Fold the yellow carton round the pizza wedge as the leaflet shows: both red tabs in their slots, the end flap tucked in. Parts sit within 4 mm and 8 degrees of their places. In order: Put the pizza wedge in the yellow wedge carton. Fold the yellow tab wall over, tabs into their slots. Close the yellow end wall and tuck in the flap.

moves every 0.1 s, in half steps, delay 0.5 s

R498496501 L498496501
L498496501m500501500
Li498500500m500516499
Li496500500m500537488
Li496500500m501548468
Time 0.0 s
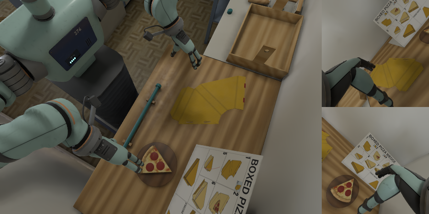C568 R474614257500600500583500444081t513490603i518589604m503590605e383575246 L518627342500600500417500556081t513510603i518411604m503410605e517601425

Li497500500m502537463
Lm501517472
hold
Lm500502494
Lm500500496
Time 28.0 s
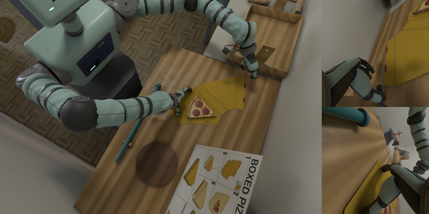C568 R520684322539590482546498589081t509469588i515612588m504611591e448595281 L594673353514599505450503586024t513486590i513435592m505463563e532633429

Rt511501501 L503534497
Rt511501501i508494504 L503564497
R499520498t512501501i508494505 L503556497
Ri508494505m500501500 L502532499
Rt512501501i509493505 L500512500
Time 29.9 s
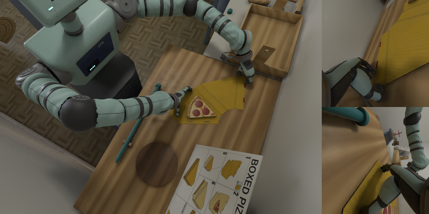C568 R521684322539590482546498589081t512468588i517612589m504611591e448595281 L594684353514599504450503586018t513482591i514440592m505463563e532639428

Ri510488507
Lt501495499i501507498m500500497
hold
Rt515503502
Lm500500498
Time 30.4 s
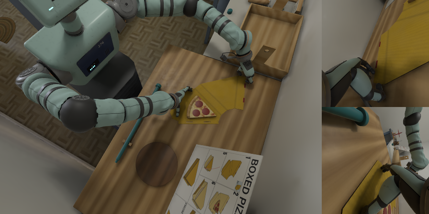C568 R521684322539590482546498589081t512468588i517611589m504611591e448595281 L594684353514599505450503586018t513482590i514440591m505463558e532639428

Ri510487507
Ri510487508
L497504497
L496504495
Rt515504502 L495500497503500497500
Ri509486508 L495494497505500496500
Rt515504503 L493484495506500492500
L493474495508500488500
Ri509486509 L492464494511500485500
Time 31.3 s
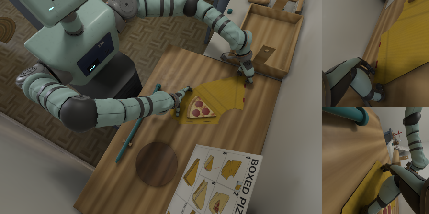C568 R521684322539590482546498589081t513468588i518611589m504611591e448595281 L594684353514599505450503586017t513482590i514441591m505463553e532639428

L489458491515500481500
Rt514505503 L485450489517502477500
L483446486520502474500
Ri508485508 L478446484520500474500
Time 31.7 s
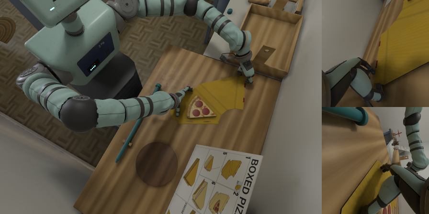C568 R521684322539590482546498589081t513468588i518611589m504611591e448595281 L594682353518598508449502586017t512482591i514441592m505463553e532637428

L477448483520500474500
L474450480522502473500
L472452480522502473500
Rt513505504 L470456478522500473500
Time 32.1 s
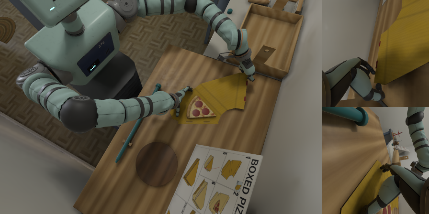C568 R521684322539590483546498589081t514468588i518611589m504611591e448595281 L593673352533592519450500586017t512481591i514441592m505463553e533632428

L469458477520500474500
Ri507485509 L468460475520500474500
Rt513506504 L469462477520500474500t503496499i501506498m500499499
L480476483512502484500
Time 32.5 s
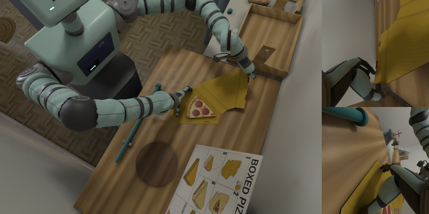C568 R521684322539590483546498589081t514468588i518611589m504611591e448595281 L590661349551580533449497586017t512481591i514441592m505463553e534629424

L491492492t503495499i501507498
Ri507484509 L497498497502500499500t501495499
Rt512506504 Lt500496499i500503499
Lt500499501i500502502m500501510
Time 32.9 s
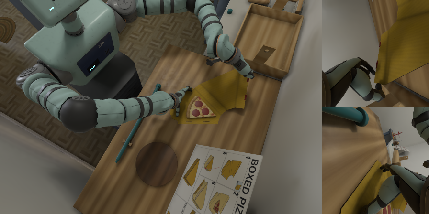C568 R521684322539590482546498589081t513468588i518611589m504611591e448595281 L585652346565562544448494585017t512481591i514441592m505463553e534627418

Lt500498501
Lt500498501
R499498498 Lt500501500m500500503
Ri506483509 Lt500498499i500503499m500500499
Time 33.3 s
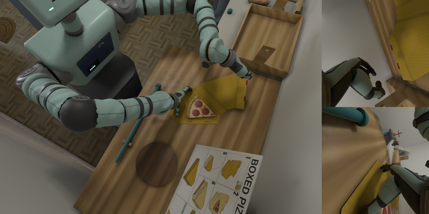C568 R521684322539590482545498589081t514468588i518611589m504611591e448595281 L583650344568557546448493585009t515476590i515448590m505462553e534627417

Ri504486507 Lt500495498i501506497m500500497
R497508500t505505503i503488506
Rt503505503i502489506 Lm500500497
R496510498t502504503i502491505 Lt500501502i499496502m500500502
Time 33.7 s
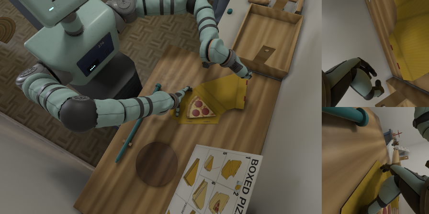C568 R521684322539591483546498589081t514468588i519610590m504611591e448594281 L583650344568557546448493585005t515474591i515449592m505463562e534627417

R496516498t501504503 Lt500502502m500500502
R499520498t500503503i501492504
R499520498t500503503i501493504 Lm500500502
Rt500504503i500494504
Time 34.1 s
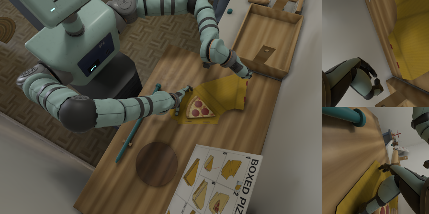C568 R521683322539591483545497589081t520470589i522606592m504611591e447594281 L583650344568557546448493585000t515470589i516454589m505463559e534627417

Rt501504503
Rt501504503i501495503
Ri502495503 Lt500503500i500496500
Ri502496503 Lt499509501i499491500
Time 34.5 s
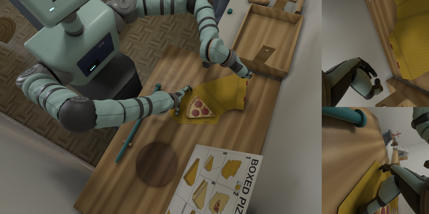C568 R521683322539590484545496589081t516469589i520606592m504611591e447595280 L583650344568557546448493585002t515471591i515450592m505463561e534627417

Lt498514500i498486500
Ri502497502 Lt499510499
Lt499508500i499493500
Rt501503504i503497502 Lt500504500
Ri503498502
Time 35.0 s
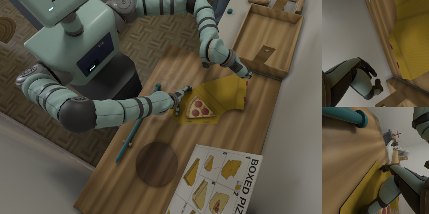C568 R520683322539590483545497589081t514469589i518607591m504611591e448595280 L583650344568557546448493585004t515473591i515448592m505464562e534627417

Rt500503504
Ri503498502
Rt500503503i503498502
Rt500503503i503498502
